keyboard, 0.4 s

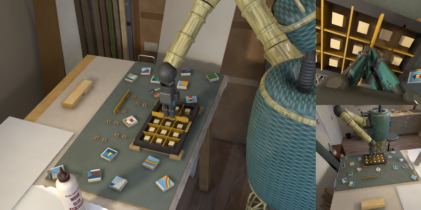R -27 1078 1255, 0 100 0, 36 0 93, 3. Base. Camera 2073, -5 63 77, 100 8 0

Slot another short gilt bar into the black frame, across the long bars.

> f1 s2 x3
